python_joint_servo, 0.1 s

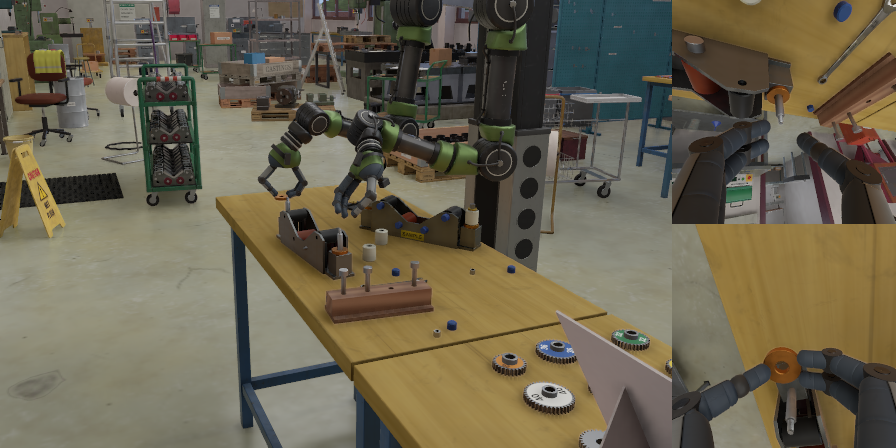R joints -19 4 105 -19 -67 -154, 551 -100 99, 9 -1 -100, -99 11 -9, 25, tips 0 -22 129, 12 21 131, -12 21 131. L joints -16 -6 116 -62 -102 -62, 499 266 154, 54 32 -78, -33 93 15, 28, tips 0 22 144, 12 -23 146, -12 -23 146. Torso joints 749. Base. Camera 1073 1641 595, -35 -89 -30, -93 37 0
right.servo_j([-0.330, 0.071, 1.830, -0.329, -1.176, -2.691])
right.gripper.move(0.025)
right.move_thumb(0.000, -0.022, 0.129)
right.move_index(0.012, 0.021, 0.131)
right.move_middle(-0.012, 0.021, 0.131)
left.servo_j([-0.278, -0.104, 2.029, -1.087, -1.777, -1.086])
left.gripper.move(0.028)
left.move_thumb(0.000, 0.022, 0.144)
left.move_index(0.012, -0.023, 0.146)
left.move_middle(-0.012, -0.023, 0.146)
torso.move(0.749)
base.move(0.000, 0.000, 0.000)

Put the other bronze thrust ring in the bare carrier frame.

right.servo_j([-0.413, 0.132, 1.871, -0.291, -1.264, -2.761])
right.gripper.move(0.010)
right.move_thumb(0.000, -0.010, 0.124)
right.move_index(0.012, 0.014, 0.128)
right.move_middle(-0.012, 0.014, 0.128)
left.servo_j([-0.179, -0.152, 2.037, -1.126, -1.785, -0.933])
left.gripper.move(0.031)
left.move_thumb(0.000, 0.025, 0.146)
left.move_index(0.012, -0.024, 0.147)
left.move_middle(-0.012, -0.024, 0.147)
